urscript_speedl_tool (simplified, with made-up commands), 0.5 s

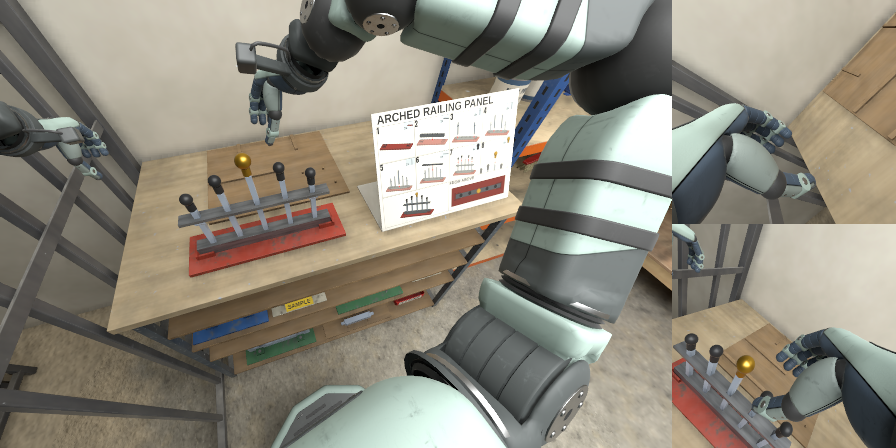R -116 230 380, -35 93 -11, -47 -7 88, 46, tips 13 10 105, 18 68 106, 3 68 105, -10 69 103. L -438 302 384, 0 99 16, 31 15 -94, 46, tips 13 -10 104, 18 -68 105, 3 -68 105, -11 -69 102. Base. Head -30 52. Camera 575, 0 78 62, 100 0 0

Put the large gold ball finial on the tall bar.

right: speedl(in_tool([-0.016, -0.032, -0.035, -0.01, -0.05, -0.02]), a=5)
right: rq_move(109)
right: set_thumb([0.000, 0.000, 0.000])
right: set_index([0.000, 0.000, 0.000])
right: set_middle([0.000, 0.000, 0.000])
right: set_ring([0.000, 0.000, 0.000])
left: speedl(in_tool([0.000, 0.000, 0.000, 0.00, 0.00, 0.00]), a=5)
left: rq_move(111)
left: set_thumb([0.000, 0.000, 0.000])
left: set_index([0.000, 0.000, 0.000])
left: set_middle([0.000, 0.000, 0.000])
left: set_ring([0.000, 0.000, 0.000])
set_base([0.000, 0.000, 0.000])
set_head([0.00, 0.00])
